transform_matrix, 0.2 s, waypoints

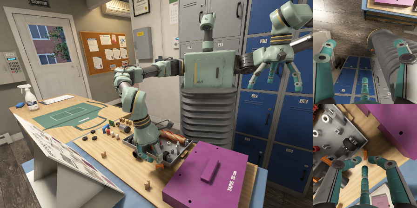R 578 -213 67, -7 20 -98, 98 -16 -11, 19, tips 0 -18 147, 15 9 147, -15 9 147. L 343 225 287, 0 0 -100, 21 -98 0, 142, tips 0 82 147, 71 -41 147, -71 -41 147. Base. Camera 1006 -72 445, -91 -25 -34, -24 97 -7
right matrix: 0.179 0.981 -0.073 0.578 0.966 -0.162 0.200 -0.213 0.184 -0.106 -0.977 0.067; gripper: 0.019; thumb: 0.000 -0.018 0.147; index: 0.015 0.009 0.147; middle: -0.015 0.009 0.147
left matrix: 0.978 0.211 0.002 0.343 0.211 -0.978 0.001 0.225 0.002 -0.001 -1.000 0.287; gripper: 0.142; thumb: 0.000 0.082 0.147; index: 0.071 -0.041 0.147; middle: -0.071 -0.041 0.147
base: 0.000 0.000 0.000

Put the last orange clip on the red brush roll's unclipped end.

right matrix: 0.182 0.981 -0.072 0.578 0.966 -0.165 0.198 -0.212 0.182 -0.106 -0.978 0.040; index: 0.016 0.009 0.147
left matrix: 0.979 0.203 0.001 0.344 0.203 -0.979 0.003 0.225 0.002 -0.002 -1.000 0.287
base: 0.000 0.000 0.001
